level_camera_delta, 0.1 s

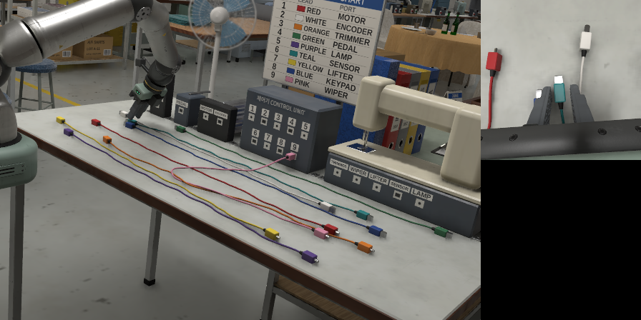R -263 530 1876, -42 87 27, 54 0 84, 25. Base. Camera 1364, 4 32 95, 99 -14 0

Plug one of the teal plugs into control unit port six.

R501511500500500500497
